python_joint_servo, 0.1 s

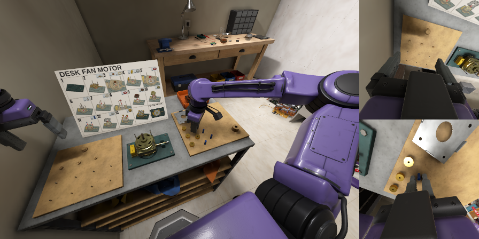R joints 144 54 42 119 -38 -91 35, 435 -242 37, 0 0 -100, 65 -76 0, 18. L joints 170 13 6 97 12 -89 34, 478 269 178, 0 0 -100, 0 -100 0, 94. Torso joints 610. Base. Head -23 46. Camera 124 -31 477, 64 -27 -72, -39 -92 0
right.servo_j([2.510, 0.944, 0.725, 2.070, -0.660, -1.597, 0.610])
right.gripper.move(0.018)
left.servo_j([2.959, 0.223, 0.109, 1.689, 0.207, -1.546, 0.591])
left.gripper.move(0.094)
torso.move(0.610)
base.move(0.000, 0.000, 0.000)
head.move(-0.401, 0.801)

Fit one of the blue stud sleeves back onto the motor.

right.gripper.move(0.000)
